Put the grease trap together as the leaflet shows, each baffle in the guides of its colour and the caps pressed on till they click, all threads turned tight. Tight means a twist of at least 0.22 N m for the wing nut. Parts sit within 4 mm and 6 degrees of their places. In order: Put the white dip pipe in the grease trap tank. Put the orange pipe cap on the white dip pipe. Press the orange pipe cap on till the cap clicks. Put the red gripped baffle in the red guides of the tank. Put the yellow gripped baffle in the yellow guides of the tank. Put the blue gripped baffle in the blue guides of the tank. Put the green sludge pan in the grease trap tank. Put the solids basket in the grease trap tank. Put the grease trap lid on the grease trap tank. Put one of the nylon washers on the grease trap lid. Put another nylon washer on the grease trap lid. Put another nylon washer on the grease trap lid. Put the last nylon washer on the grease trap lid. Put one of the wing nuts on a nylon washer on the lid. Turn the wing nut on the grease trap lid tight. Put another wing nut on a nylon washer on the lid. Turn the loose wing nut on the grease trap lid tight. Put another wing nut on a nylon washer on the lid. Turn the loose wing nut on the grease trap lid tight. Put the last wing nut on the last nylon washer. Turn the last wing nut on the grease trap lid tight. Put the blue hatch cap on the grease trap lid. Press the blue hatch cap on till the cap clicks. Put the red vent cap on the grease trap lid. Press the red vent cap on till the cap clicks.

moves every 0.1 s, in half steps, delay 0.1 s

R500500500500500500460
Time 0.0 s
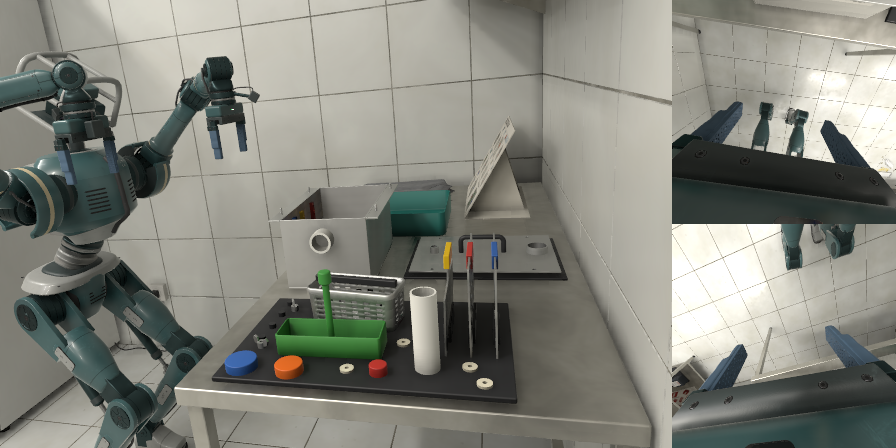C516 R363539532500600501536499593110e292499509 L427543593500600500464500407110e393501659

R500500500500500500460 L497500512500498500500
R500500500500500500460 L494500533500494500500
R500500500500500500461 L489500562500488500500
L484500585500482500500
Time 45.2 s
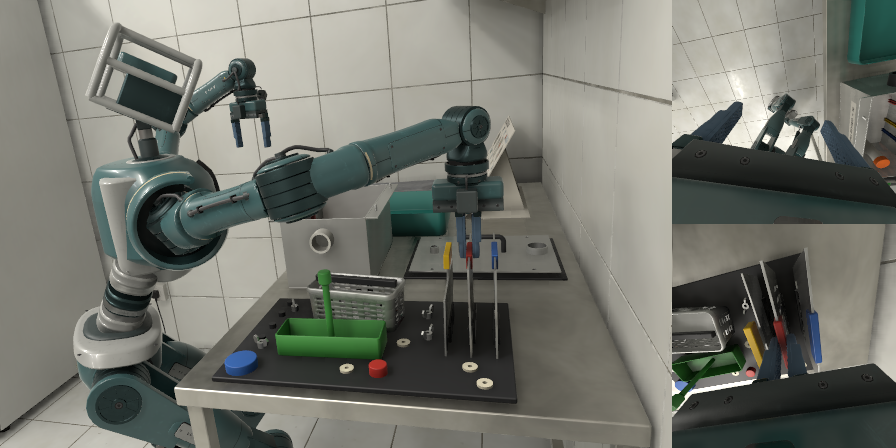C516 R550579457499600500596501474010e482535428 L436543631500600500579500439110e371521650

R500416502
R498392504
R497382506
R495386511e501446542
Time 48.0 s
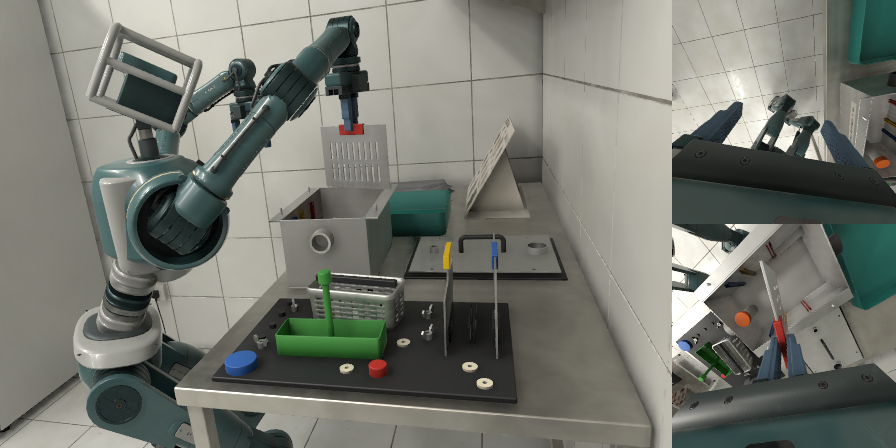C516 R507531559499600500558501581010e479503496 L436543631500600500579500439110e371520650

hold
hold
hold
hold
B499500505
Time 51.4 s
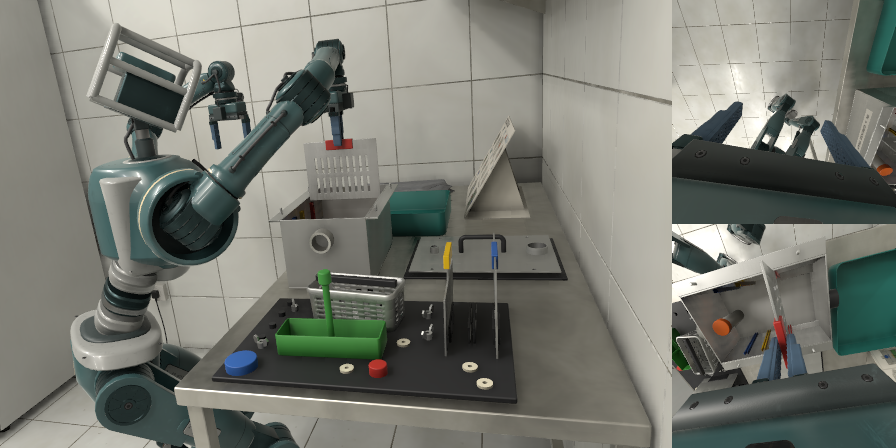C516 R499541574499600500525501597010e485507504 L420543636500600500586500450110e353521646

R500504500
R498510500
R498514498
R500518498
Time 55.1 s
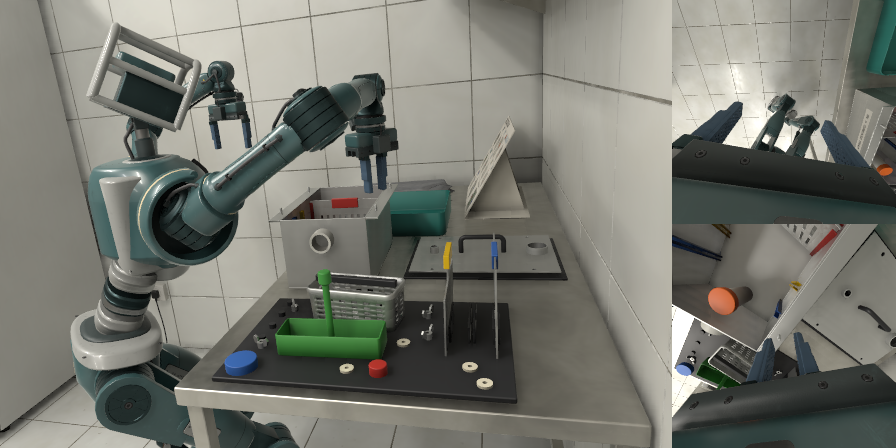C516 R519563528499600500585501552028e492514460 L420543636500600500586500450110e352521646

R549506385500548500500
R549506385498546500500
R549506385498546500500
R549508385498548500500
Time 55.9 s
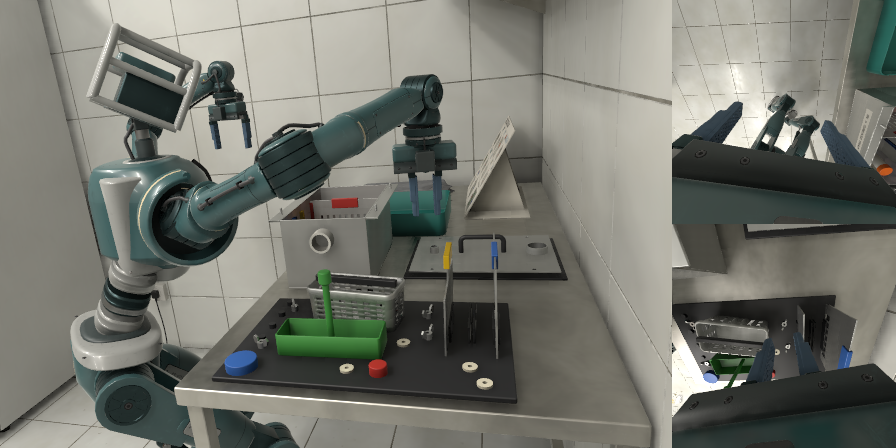C516 R540566476499600500598501482028e483529431 L420543636500600500586500450110e353521646

R528504434498528500500
R516502466498514500500
R507500489
hold
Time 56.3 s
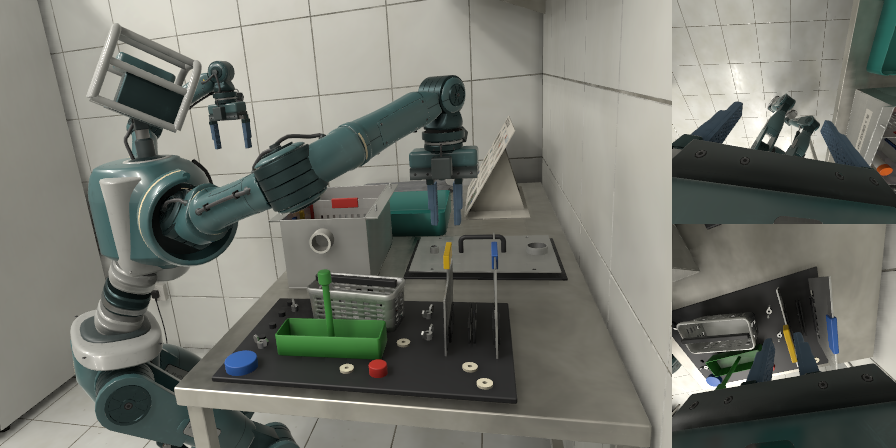C516 R543566467499600500595501469028e482531429 L420543636500600500586500450110e353521646

hold
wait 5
B498498500
B491492500
R500500500 B484485499
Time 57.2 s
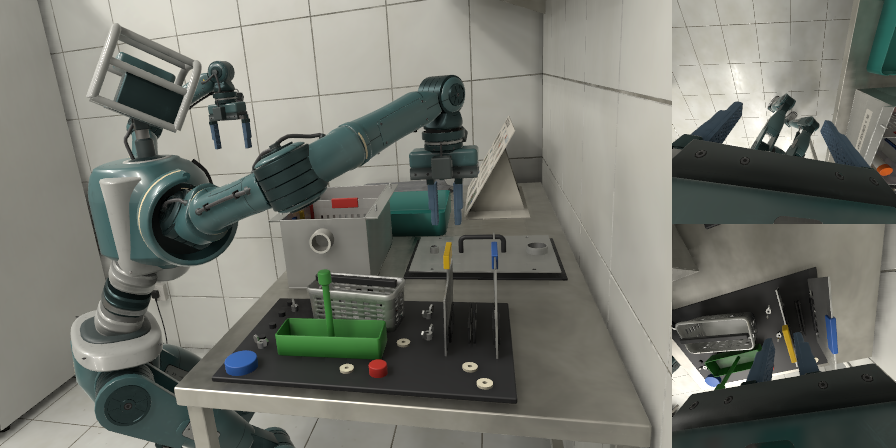C516 R543566467499600500595501470028e482531429 L420543636500600500586500450110e352521646

B482483499
B488488499
R502500502
hold
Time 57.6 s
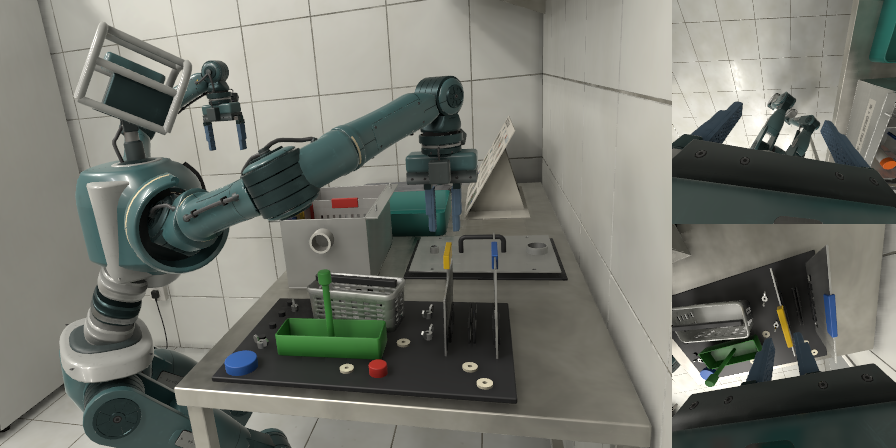C516 R541566458499600500595501470028e479531421 L417542627500600501586500449110e350521638

hold
hold
hold
hold
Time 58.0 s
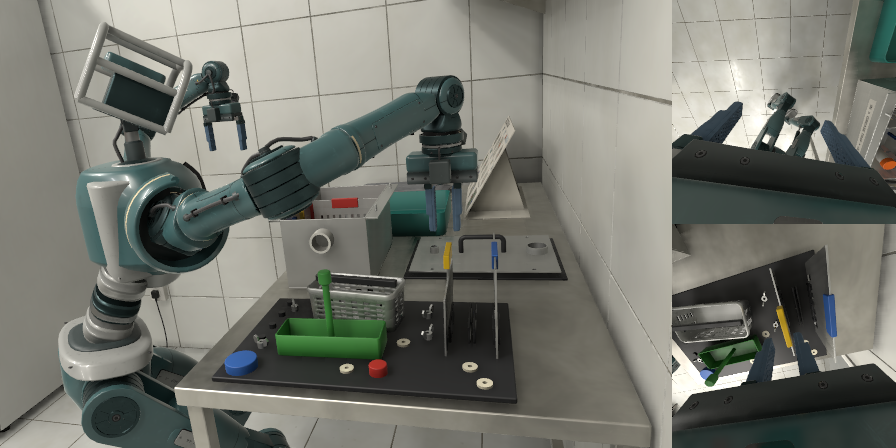C516 R541566459499600500595501470028e480531421 L418543628500600500586500449110e350521638

R502518502500496500500
R502538502500492500500
R502548500
R502546500e501528490
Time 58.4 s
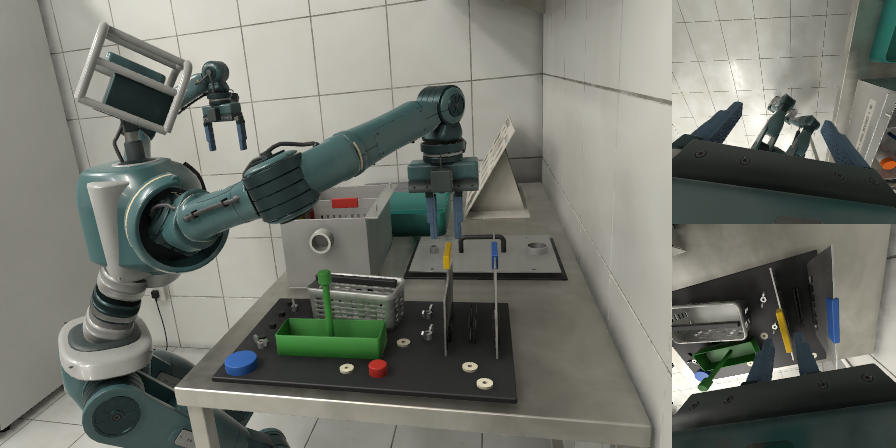C516 R541572459499600500596501473028e480534420 L418543628500600500586500449110e350521638

R502536500
R500528500
R500514500
hold
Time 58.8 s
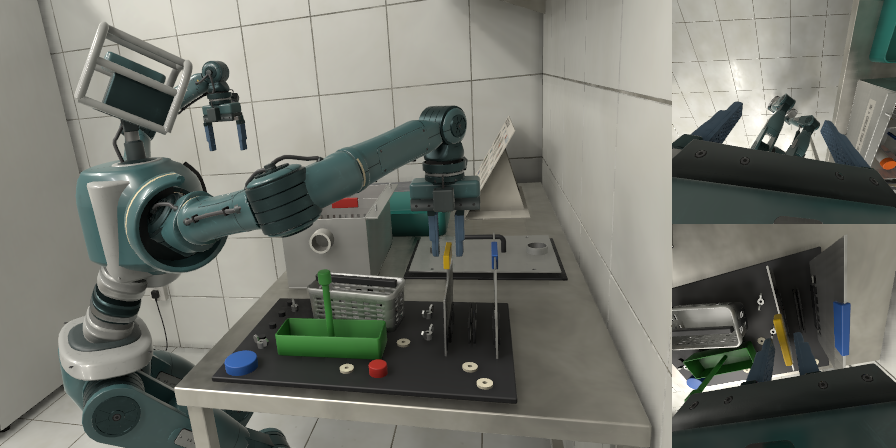C516 R542578459499600500596501473028e480537419 L418543628500600500586500449110e350521638

hold
R500500500500500500472
hold
hold
hold
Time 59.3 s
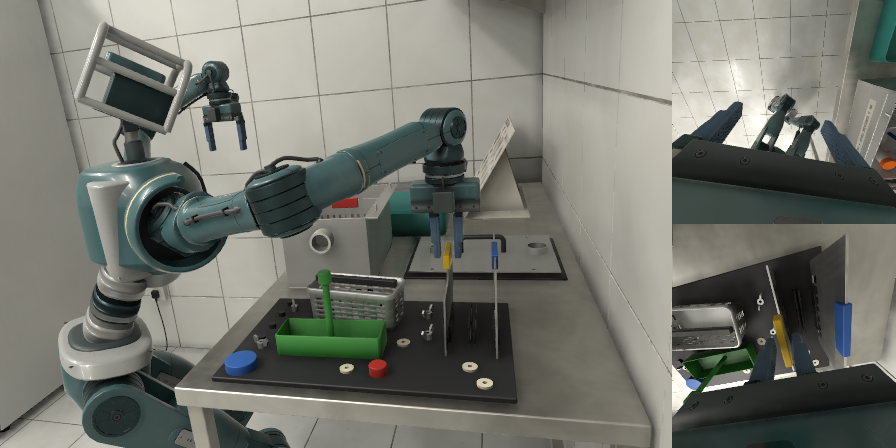C516 R542578459499600500596501473018e480537419 L418543628500600500586500449110e350521638

hold
hold
hold
hold
R500478500
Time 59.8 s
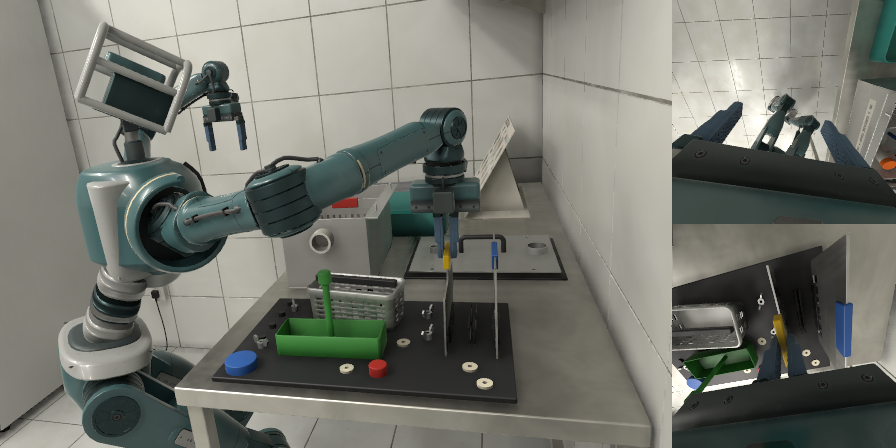C516 R541578459498600500596501473010e480537419 L418543628500600500586500449110e350521638

R500452500500498498500
R500416502500492498500
R500390502500486498500
R499380506500476498500
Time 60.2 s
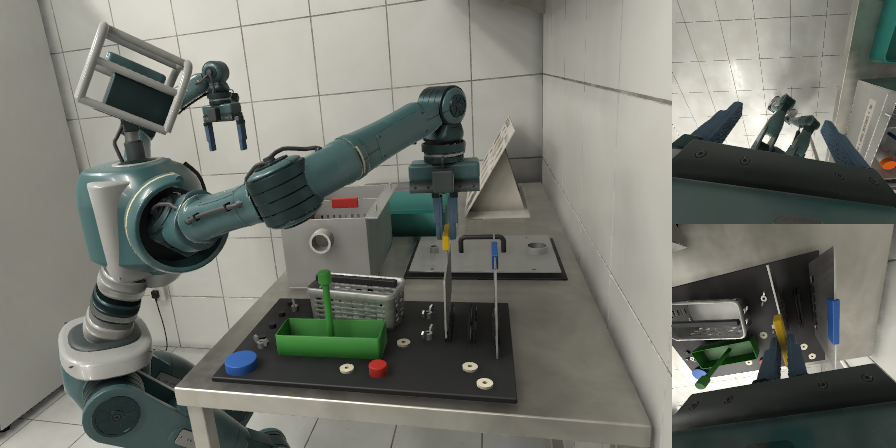C516 R542567459498600500597501476010e480534421 L418543628500600500586500449110e350521638

R495384511500470500500e505444538
R487390524500466500500e497436541
R481398541500466498500e487426544
R469412560500468498500e483428544
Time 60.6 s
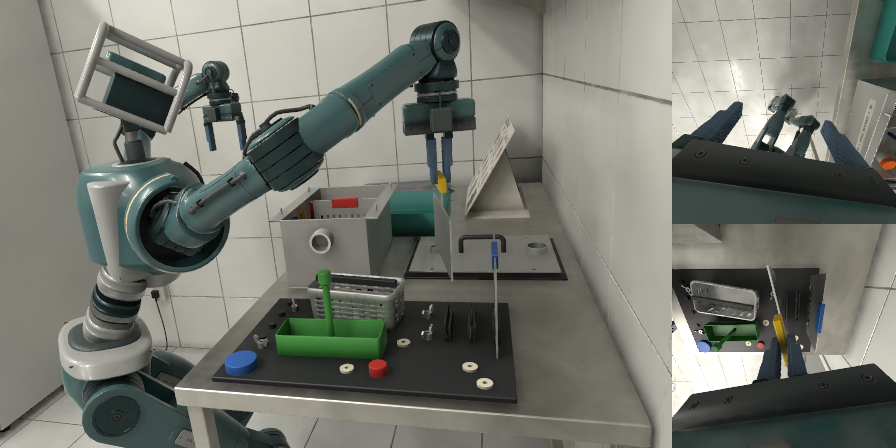C516 R540544462499600500600501498010e481523428 L418543628500600500586500449110e350521638

R461428575500468500500e483438544
R454452588500466500500e488454538
R451472597500466500500e494468535
R449486599500468500500e500478532
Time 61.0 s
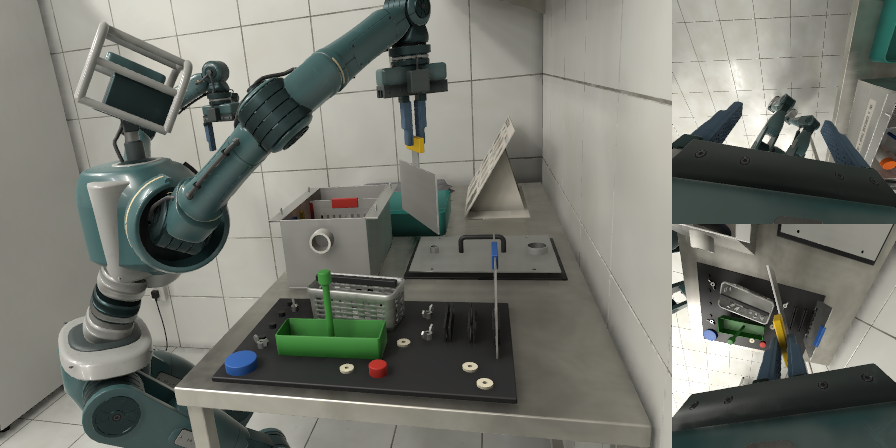C516 R531530481499600500597501525010e478508439 L418543628500600500586500449110e350521638

R448494601500468500500e502480536
R450496601500466500500e503480538
R448498601500466500500e503480546
R450498601500468500500e502480550
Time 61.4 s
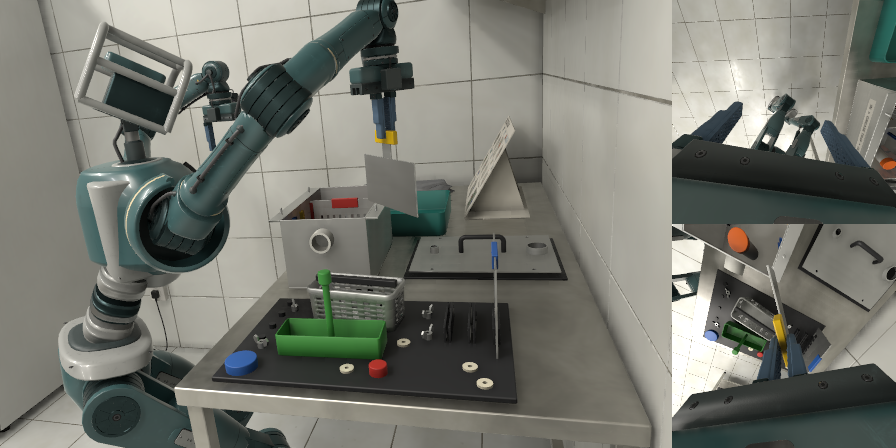C516 R521530500499600500589501545010e479505444 L418543628500600500586500449110e350521638

R448498601500468500500e503480556
R450496601500466500500e501482560
R447498599500466500500e500484566
R448498601502466500500e498484571
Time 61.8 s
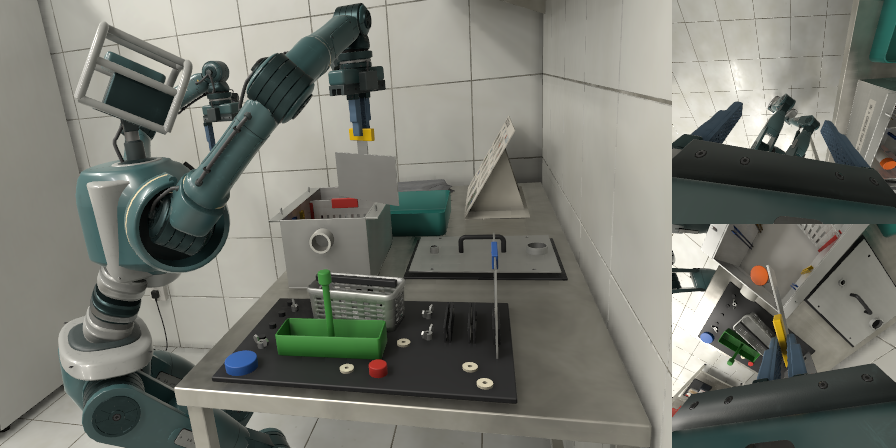C516 R509530524499600500574501567010e480500460 L418543628500600500586500449110e350521638

R449498599500468500500e495486573
R449498599500468500500e493490579
R451500597500468500500e491494580
R459500579500474500500e490496568
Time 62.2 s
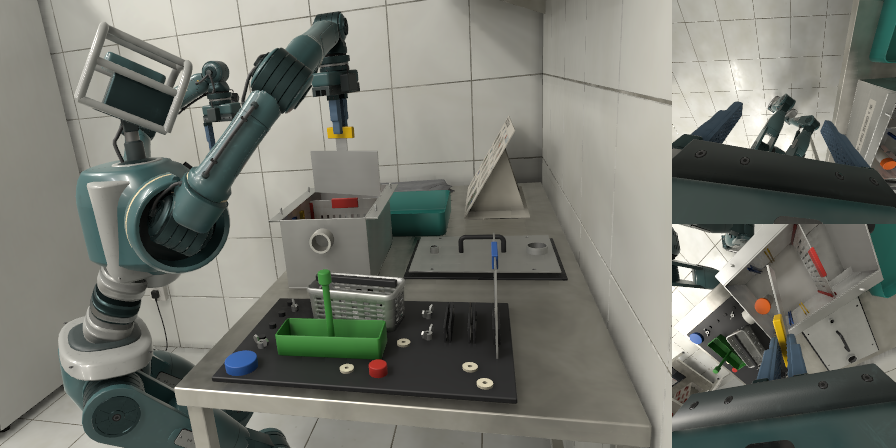C516 R499530545499600500556500583010e478498476 L418543628500600500586500449110e350521638

R469502558500482500500e492500551
R482502534502488500500e495502529
R492502517e498500514
R497498504500498500500
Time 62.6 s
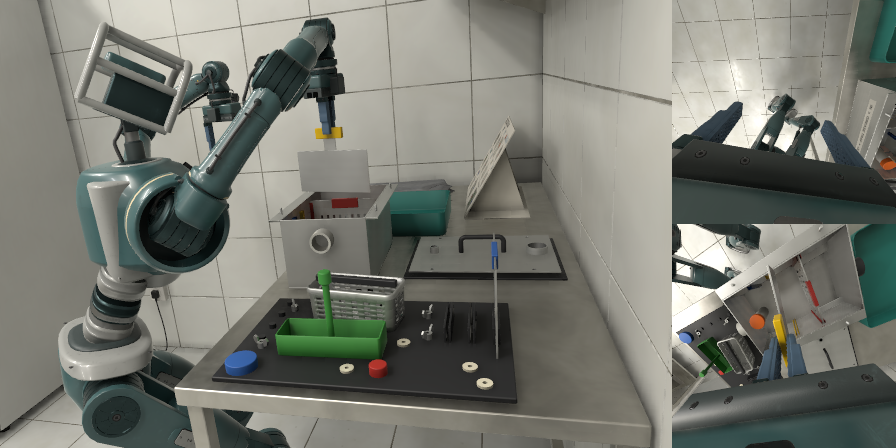C516 R495531553499600500548500588010e477498483 L418543628500600500586500449110e350521638

R498498500
R500498500
hold
hold
hold
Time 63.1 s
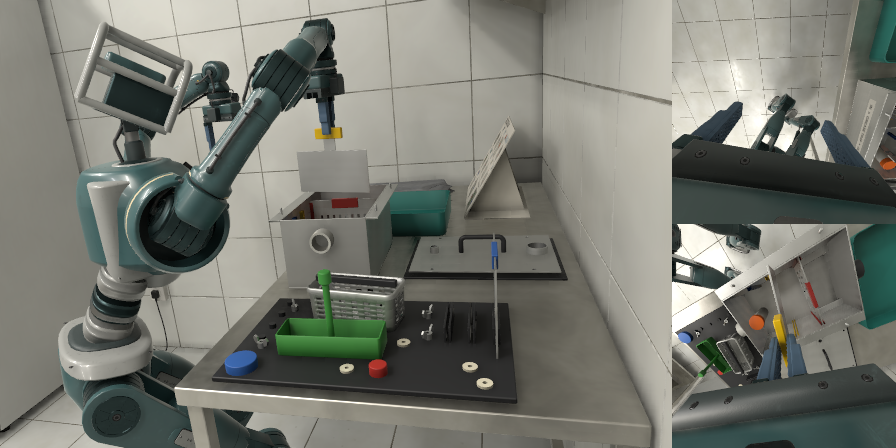C516 R494531554499600500547500588010e477498484 L418543628500600500586500449110e350521638

R502508500
R504520500
R504528498
R500528498
R498526500
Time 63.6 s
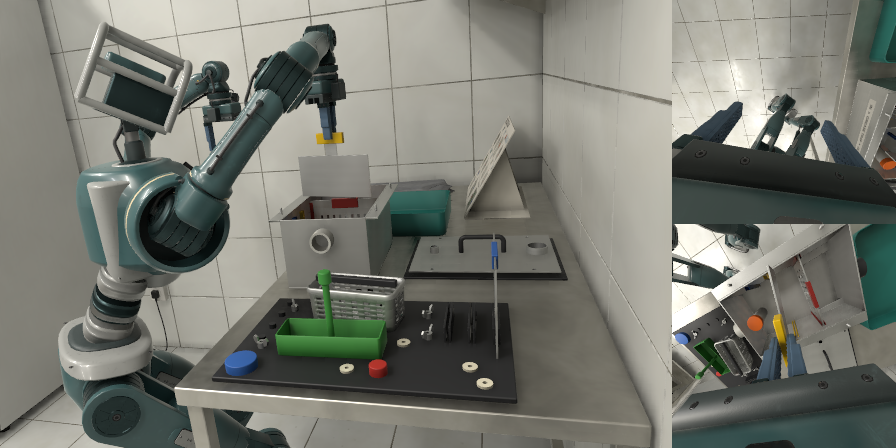C516 R495535554500600500547500588010e479499483 L418543628500600500586500449110e350521638

R500522500500498500500
R500514500500486500500
R500506500500474500500
R498502500500468500500
